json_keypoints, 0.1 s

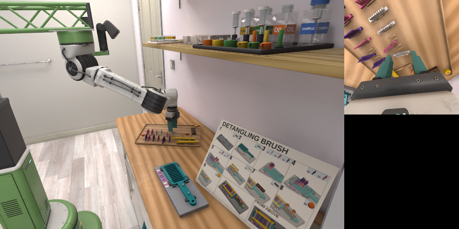R 782 77 52, 0 0 -100, 73 68 0, 50. Base. Camera 412 -997 620, 30 87 -38, 94 -34 -4
{"arm": {"points": [782.4, 76.8, 171.7, 756.5, 52.8, 51.7, 808.1, 100.5, 51.6]}, "base": [0.0, 0.0, 0.000]}

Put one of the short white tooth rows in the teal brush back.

{"arm": {"points": [782.5, 76.2, 169.8, 756.9, 52.3, 49.8, 808.5, 100.0, 49.8]}, "base": [0.2, 0.2, 0.000]}
